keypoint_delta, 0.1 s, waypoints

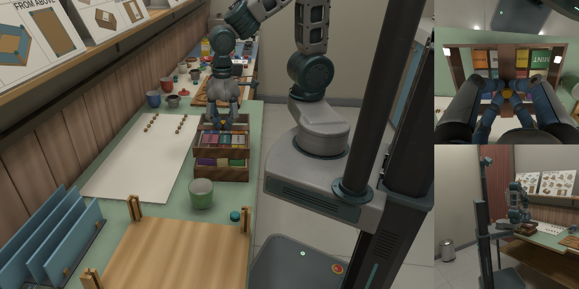R 8 454 848, 0 100 1, -77 0 -64, 17, tips 0 -18 156, 19 0 156, 0 18 157, -18 0 156. Base. Camera 600, -1 54 84, 100 2 0

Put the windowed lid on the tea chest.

R499518489489500489511500507t500520488i469500479m500468478r531500479 B500500500
